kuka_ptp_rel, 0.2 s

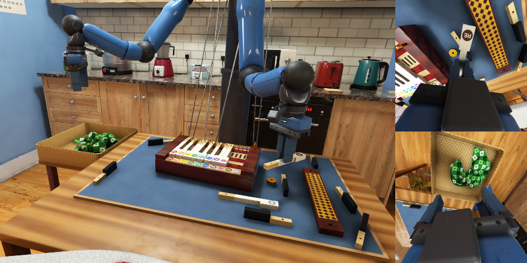R joints -6 35 78 0 -114 36, 623 -159 227, 0 0 -100, -50 -87 0, 94. L joints 60 11 95 0 -106 113, 294 580 110, 0 0 -100, 13 99 0, 12. Torso joints 768. Base. Camera 886 913 401, -60 -73 -33, -78 63 3

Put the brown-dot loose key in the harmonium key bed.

R: PTP_REL {A1 -0.03, A2 0.04, A3 -0.10, A4 -0.02, A5 0.04, A6 0.03}
L: PTP_REL {A1 -2.37, A2 -2.61, A3 3.35, A4 -0.07, A5 -0.55, A6 -19.05}
L: GRIP(6.6)
